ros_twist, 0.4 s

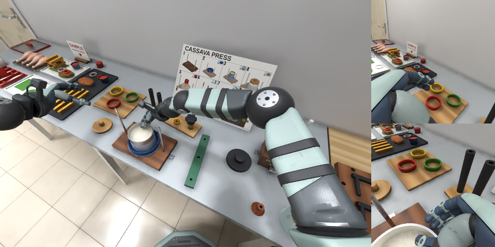R 566 152 89, -22 67 -71, 96 3 -28, 21, tips 13 23 104, 18 56 105, 4 55 105, -11 56 102. L 552 313 263, 48 -66 -58, -81 -58 -1, 81, tips 13 11 103, 20 -89 104, 5 -89 106, -8 -34 56. Base. Head -3 50. Camera 131 -1 605, 64 -3 -77, -5 -100 0

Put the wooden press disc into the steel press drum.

right_twist: {linear: {x: 0.002, y: -0.040, z: 0.086}, angular: {x: 0.00, y: -0.02, z: -0.02}}
right_gripper: {position: 0.020}
right_thumb: {thumb_x: 0.000, thumb_y: 0.000, thumb_z: 0.000}
right_index: {index_x: 0.000, index_y: 0.000, index_z: 0.000}
right_middle: {middle_x: 0.000, middle_y: 0.000, middle_z: 0.000}
right_ring: {ring_x: 0.000, ring_y: 0.000, ring_z: 0.000}
left_twist: {linear: {x: 0.043, y: 0.079, z: -0.145}, angular: {x: 0.10, y: 0.06, z: -0.04}}
left_gripper: {position: 0.056}
left_thumb: {thumb_x: -0.001, thumb_y: -0.044, thumb_z: 0.002}
left_index: {index_x: 0.000, index_y: 0.045, index_z: 0.003}
left_middle: {middle_x: 0.000, middle_y: 0.034, middle_z: -0.002}
left_ring: {ring_x: 0.000, ring_y: 0.000, ring_z: 0.000}
cmd_vel: {linear: {x: 0.000, y: 0.000}, angular: {z: 0.000}}
head: {pan: 0.00, tilt: 0.00}
